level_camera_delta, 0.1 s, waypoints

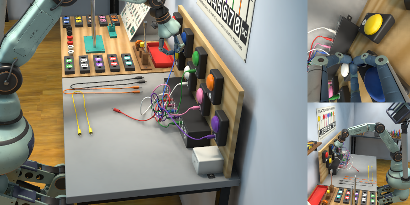R 131 752 1661, 45 89 9, 87 -46 17, 19, tips 0 -27 134, 8 -10 132, -8 -9 132. Base. Camera 988, 2 52 86, 100 -4 0

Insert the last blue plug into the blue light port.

R502499500500500499483t500504498i488509497m511510498 B500500500
